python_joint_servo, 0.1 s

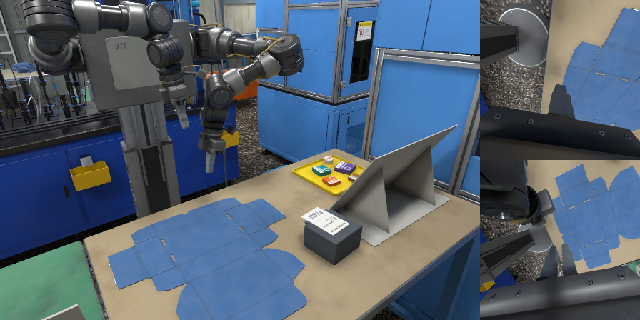R joints 109 1 -94 111 -71 14 -61, 396 42 330, -2 14 -99, 100 -9 -3, 10. L joints 89 23 -118 131 -58 -21 106, 346 125 131, 0 -19 -98, 100 8 -2, 0. Torso joints 834. Base. Camera 1286 -211 633, -81 39 -43, 45 89 -4
right.servo_j([1.911, 0.009, -1.641, 1.945, -1.240, 0.252, -1.064])
right.gripper.move(0.010)
left.servo_j([1.547, 0.398, -2.052, 2.293, -1.009, -0.374, 1.850])
left.gripper.move(0.000)
torso.move(0.834)
base.move(0.000, 0.000, 0.000)

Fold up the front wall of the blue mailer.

right.servo_j([1.823, 0.042, -1.679, 1.904, -1.219, 0.166, -0.723])
right.gripper.move(0.000)
left.servo_j([1.527, 0.348, -2.045, 2.258, -1.010, -0.379, 1.868])
